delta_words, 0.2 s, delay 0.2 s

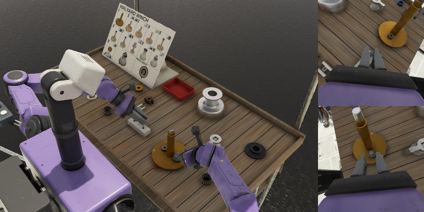R 100 985 841, -37 69 62, 86 0 51, 30. L -56 993 1036, 74 65 -19, -25 0 -97, 14. Base. Camera 1070, 1 66 75, 100 -1 0

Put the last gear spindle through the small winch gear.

R right 0 L right 26 up 26 near 35 cw 15 close 14 B500500500
